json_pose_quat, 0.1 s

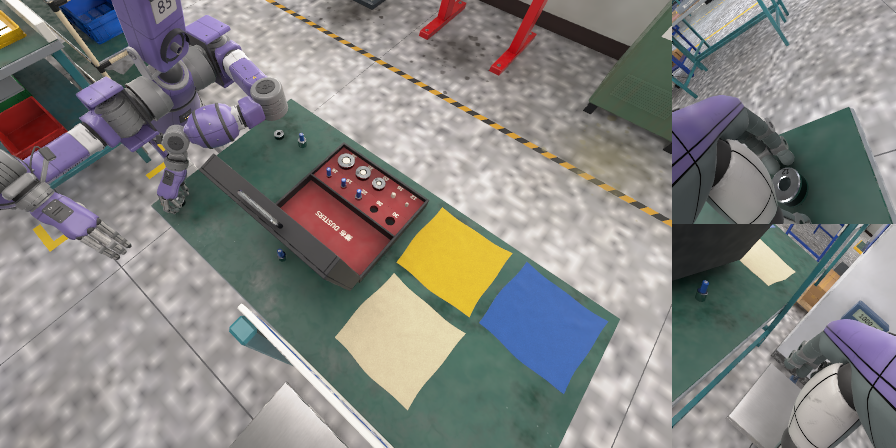R 440 -420 242, 0 0 -100, 98 18 0, 96, tips 15 -12 123, 21 106 124, 4 106 125, -13 107 122. L 308 -235 16, 0 0 -100, -27 96 0, 47, tips 15 -16 125, 23 -77 126, 6 -77 125, -10 -40 66. Base. Camera 1053 -302 919, -30 33 -89, 75 66 -1
{"right": {"position": [0.440, -0.420, 0.242], "rotation": [0.000, -0.642, -0.767, -0.001], "gripper": 0.096, "thumb": [0.015, -0.012, 0.123], "index": [0.021, 0.106, 0.124], "middle": [0.004, 0.106, 0.125], "ring": [-0.013, 0.107, 0.122]}, "left": {"position": [0.308, -0.235, 0.016], "rotation": [0.001, 0.136, -0.991, 0.001], "gripper": 0.047, "thumb": [0.015, -0.016, 0.125], "index": [0.023, -0.077, 0.126], "middle": [0.006, -0.077, 0.125], "ring": [-0.010, -0.040, 0.066]}, "base": [0.000, 0.000, 0.000]}

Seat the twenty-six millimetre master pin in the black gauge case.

{"left": {"position": [0.308, -0.235, 0.017], "gripper": 0.045, "thumb": [0.015, -0.017, 0.125], "index": [0.023, -0.075, 0.126], "middle": [0.006, -0.076, 0.125]}}
